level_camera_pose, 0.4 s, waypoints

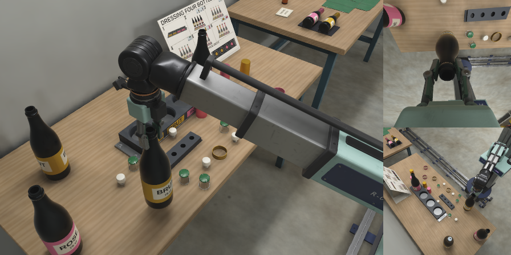R -102 593 568, 0 100 -1, 63 1 77, 35. Camera 911, 0 70 71, 100 0 0
R474648392500600499563501577035

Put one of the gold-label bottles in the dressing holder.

R474643432500600500562500579024
